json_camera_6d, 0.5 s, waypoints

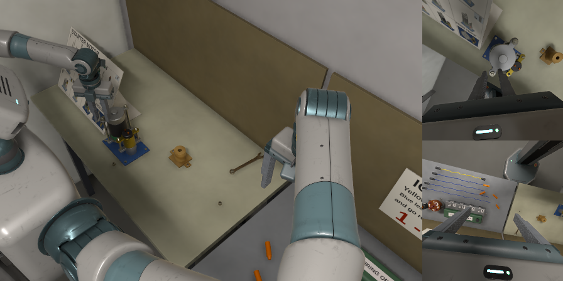R 169 125 770, -1 65 76, -72 -53 45, 128. L -412 -88 1405, -1 65 76, 99 9 -7, 32. Base. Camera 1202, 1 -65 -76
{"right": {"position": [0.169, 0.125, 0.770], "rotation": [-0.695, 0.542, -0.473, -0.719, -0.531, 0.448], "gripper": 0.128}, "left": {"position": [-0.412, -0.088, 1.405], "rotation": [0.114, -0.753, 0.648, 0.993, 0.092, -0.068], "gripper": 0.032}, "base": [0.000, 0.000, 0.000]}

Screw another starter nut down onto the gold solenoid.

{"right": {"position": [0.169, 0.125, 0.770], "rotation": [-0.695, 0.543, -0.472, -0.719, -0.531, 0.447], "gripper": 0.128}, "left": {"position": [-0.381, -0.115, 1.346], "rotation": [0.004, -0.758, 0.653, 1.000, 0.008, 0.003], "gripper": 0.032}, "base": [0.000, 0.000, -0.001]}
